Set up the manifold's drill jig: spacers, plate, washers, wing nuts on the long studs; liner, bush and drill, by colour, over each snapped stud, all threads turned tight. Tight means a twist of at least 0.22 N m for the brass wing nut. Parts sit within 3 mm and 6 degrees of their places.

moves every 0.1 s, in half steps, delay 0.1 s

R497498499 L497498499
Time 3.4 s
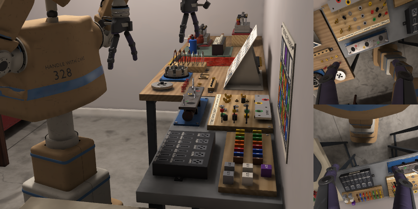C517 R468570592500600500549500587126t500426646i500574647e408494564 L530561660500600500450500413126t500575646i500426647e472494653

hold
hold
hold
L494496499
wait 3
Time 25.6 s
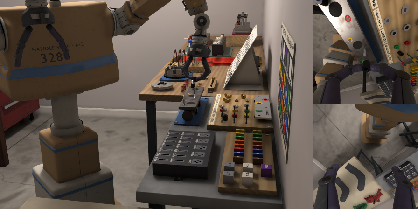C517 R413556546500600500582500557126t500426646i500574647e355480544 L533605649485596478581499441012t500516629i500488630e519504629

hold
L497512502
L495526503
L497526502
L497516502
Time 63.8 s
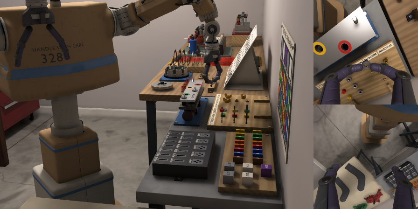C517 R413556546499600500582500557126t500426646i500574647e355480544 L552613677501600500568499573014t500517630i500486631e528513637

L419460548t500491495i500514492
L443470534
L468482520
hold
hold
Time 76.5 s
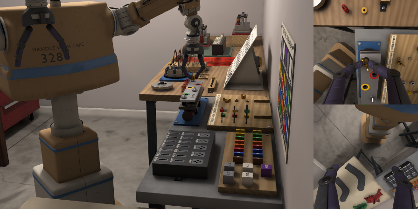C517 R413556546500600500582500557126t500426646i500574647e355480544 L535609688500600500599500483010t500513646i500487646e529512642

L520486525500498500500t500499500i500501500
L537488525502496499500t500503500i500499499
L550494509t500508501i500498499e499494513
L547498484499496498500t500511501i500494499
L537498462499496498500t500509500i500495498
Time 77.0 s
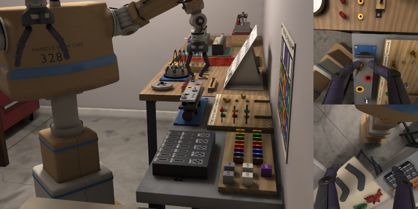C517 R413556546500600500582500557126t500426646i500574647e355480544 L542608692499600500599501485019t500515645i500480648e530511646

L503498452
L474498455502496499500t500502500
L453498474
L446498499500496500500
L455496526498496501500i500496501
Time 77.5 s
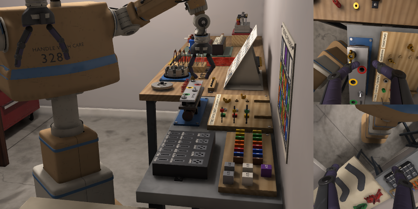C517 R413556546500600500582500557126t500426646i500574647e355480544 L542608682500600501599500488030t500524646i500478645e527510638

L473496543498496501500i500496502
L497498548500496500500i500495502
L516498540502496499500i500496502
L531496524
L542496508500498500500
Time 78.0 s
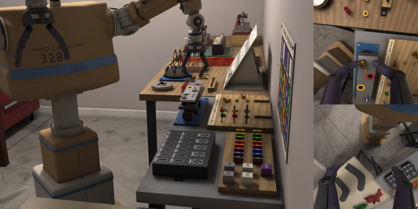C517 R413556546500600500582500557126t500426646i500574647e355480544 L538608691500600500600500492035t500524646i500472647e529511645

L541498486500496500500i500504499
L532500466i500507499
L504500453501496497500i500509499
L475500447i500509499
L455498466499496498500i500506499
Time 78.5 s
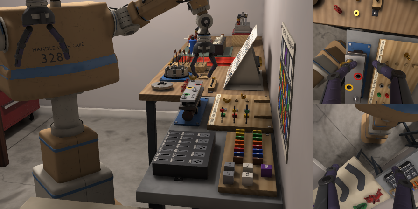C517 R414556546500600500582500557126t500426646i500574647e355480544 L546609687499600501600501494034t500524646i500473647e529511642

L445498491497496499500
L454498522498496501500i500497500
L470496540500496500500i500495501
L493496546500496500500i500494501
L511498541500496500500i500493501
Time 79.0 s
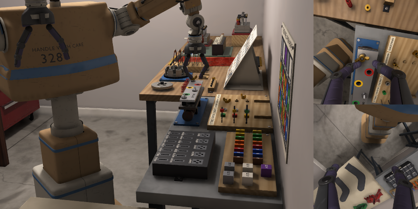C517 R413556546500600500582500557126t500426646i500574647e355480544 L537608687500600500600500498026t500524646i500481645e528510641

L531498527
L542498512500498500500i500499500
L543498488502496499500i500502500
L534498469i500505500
L509498453499498498500i500507499e488490465
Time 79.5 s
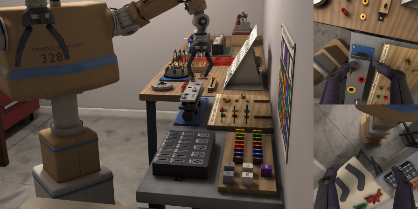C517 R413556546500600500582500557126t500426646i500574647e355480544 L544609692499600500600501501038t500524646i500469647e530511647

L479498449499496498500i500507499e484488463
L456498465i500506499
L447498490500496500500
L454498517498496501500i500497501
L467498537498496501500i500495501
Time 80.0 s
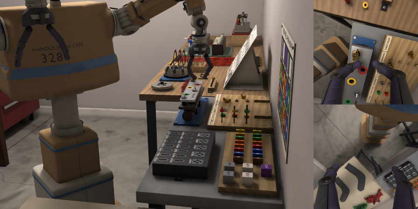C517 R413556545500600500582500557126t500426646i500574647e355480544 L540609683500600500600500503026t500524646i500482645e527509639

L489498547500496500500i500494501
L508496543500496500500i500493502
L529496531500496500500i500496501
L540498516
L542498490502498499500
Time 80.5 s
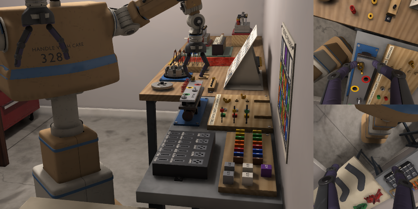C517 R413556546500600500582500557126t500426646i500574647e355480544 L540609693500600499600501507036t500524646i500472648e530510648

L536498471502496499500i500505499
L513498455i500507499
L484498448499496498500i500507499
L459498462499496498500i500506499
L447498483499496498500
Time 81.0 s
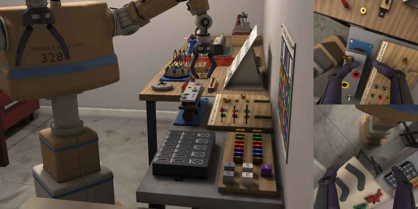C517 R414556546500600500582500557126t500426646i500574647e355480544 L545609686500600500600500510030t500524646i500477646e528510642

L454500515500496500500i500497500
L467500533498496501500i500495501
L480500528i500494501
L490498514i500494502
Li500494502
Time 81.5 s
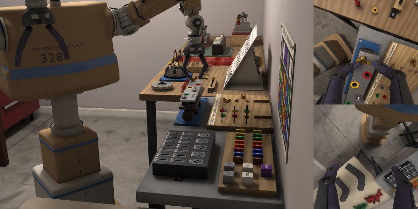C517 R413556546500600500582500557126t500426646i500574647e355480544 L537609688500600499599500513028t500524646i500479646e529510644

hold
L497496502502502499500t500495500i500504500
L496498501502516499500i500506499
L493500500500530500500t500495500i500507499
L493500500500538500500t500500501i500507499
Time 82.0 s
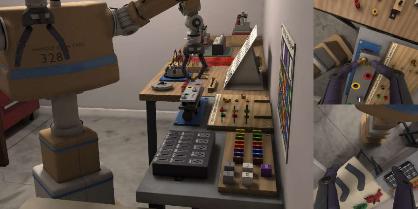C517 R413556546500600500582500557126t500426646i500574647e355480544 L536609688500600500600500509028t500521646i500476647e529510643

L491500501500540500500t500488495i500519493
L493500500500538500500t500476489i500533483
L496500501500544500500t500471486i500538479e500500500
L497498499500564500500t500481491i500526486
L496496501500586500500t500485494i500521491
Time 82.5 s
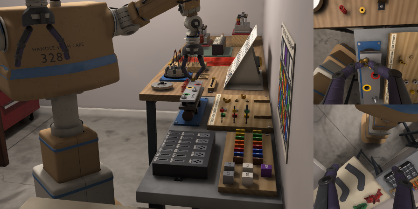C517 R414556546500600500582500557126t500426646i500574647e355480544 L535610688500600500597500474009t500513644i500488644e529511643

L496498501500592500500t500488495i500516493
L496498501499586498500t500490496i500513495
L497498499499580498500t500493498i500510497
L497498499500574500500t500494498i500507498
L497498499500556500500t500496499i500505499
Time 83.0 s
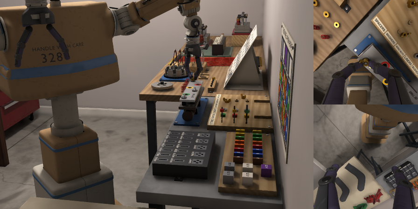C517 R413556546500600500582500557126t500426646i500574647e355480544 L535610688500600500553500415011t500514645i500487644e530513642

L497498499500540500500t500497499i500503499
L497498502500528500500i500503499
L497496499500498500500t500499500i500502500
hold
L497498499
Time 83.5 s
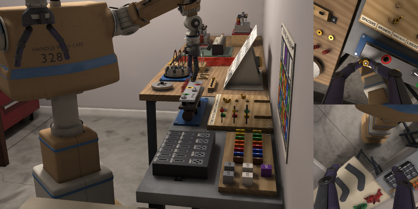C517 R414556546500600500582500557126t500426646i500574647e355480544 L535610688500600500529500404014t500515645i500485645e530514641

Lt500498499
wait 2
L496496501500500500500t500499500i500501500
L496496501500494500500t500501500i500499500
L496494501500492500500t500503500i500497500
L497490499499492498500t500505500i500495500
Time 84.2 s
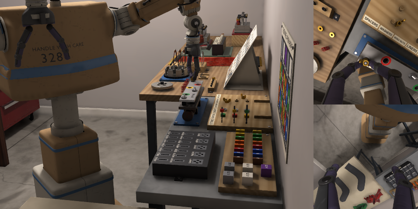C517 R414556546500600500582500557126t500426646i500574647e355480544 L535610688500600500534500406015t500516646i500485646e530513641

L498472501499492498500t500504500i500495500
L498448501500490500500i500497500
L507422500500480500500t500502500
L522404497500468500500t500502500i500498500
L547420494500452500500
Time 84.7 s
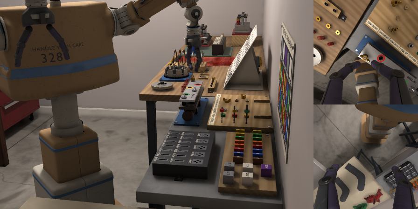C517 R413556546500600500582500557126t500426646i500574647e355480544 L536597688500600500546500411025t500521646i500480646e526507640

L572456492500440500500i500499501
L590504489500434500500i500499501
L596542487500436500500
L596564487499438498500e532532543
L596574487501440497500e534540549
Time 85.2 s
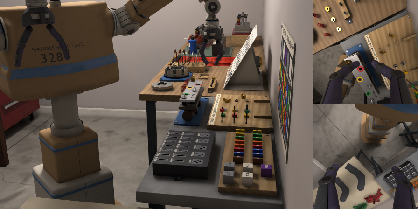C517 R414556546500600500582500557126t500426646i500574647e355480544 L558596685499600501585501448028t500522646i500478647e525504643

L590576486501444497500
L590580486501444497500
L584576488499448496500
L578576490499452496500
L563568493501462497500
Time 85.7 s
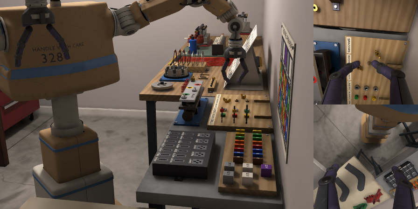C517 R414556546500600500582500557126t500426646i500574647e355480544 L581616681499600500600501494028t500522646i500478647e534517657

L543554495501474497500
L520530498499486496500
L504510499
L498500501501498497500
hold
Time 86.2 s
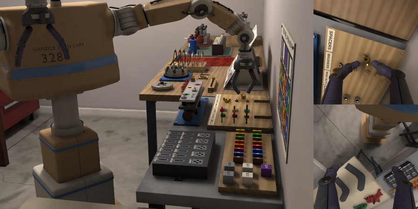C517 R413556546500600500582500557126t500426646i500574647e355480544 L590626680500600500599500511028t500522646i500478647e538530665

Lt500499501i500503500
L497510502t500496501i500505500
L495528503t500495500i500505500
L497528502t500494500i500505500
L497512502t500494500i500506500
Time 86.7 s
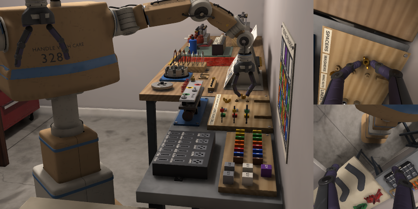C517 R413556546500600500582500557126t500426646i500574647e355480544 L590630681500600500599500512020t500518646i500482647e538532665

Lt500495500i500505500
L496496501i500506500
Lt500495498i500507497
Lt500490496i500513494
Lt500486493i500520490
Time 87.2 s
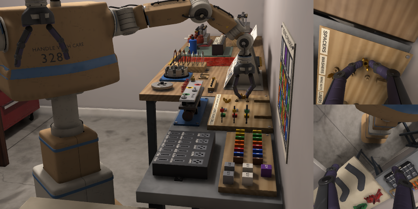C517 R413556546500600500582500557126t500426646i500574647e355480544 L590631681500600500599500511012t500514647i500486647e538534665

Li500519491
L496492501t500486494i500519491
L494484499i500520491
L481476486
L461466471
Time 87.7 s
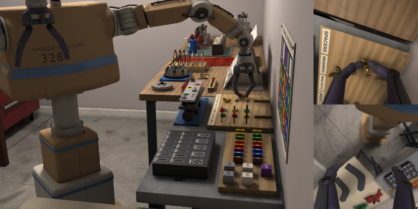C517 R414556546500600500582500557126t500426646i500574647e355480544 L589630681500600500599500512010t500513646i500487646e538533665

L437458451
L418456437
L408456430
L403458426
L403460426e446440418
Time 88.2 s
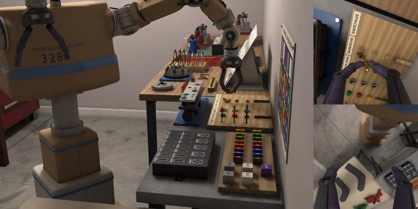C517 R413556546499600500582500557126t500426646i500574647e355480544 L571620666501600500599499512010t500513646i500487646e532516645

L402462424e439444426
L402462424e431448428
L401462423
L401462423
L402462424
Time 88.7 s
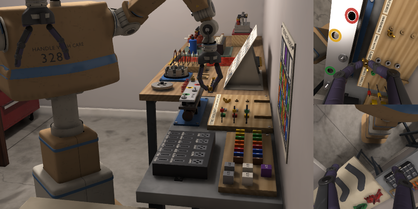C517 R413556546499600500582500557126t500426646i500574647e355480544 L546610646501600501599499512010t500513646i500487646e514501625

L403462426
L408464430e398470458
L426472442e413478473
L442478455e431486482
L466486475
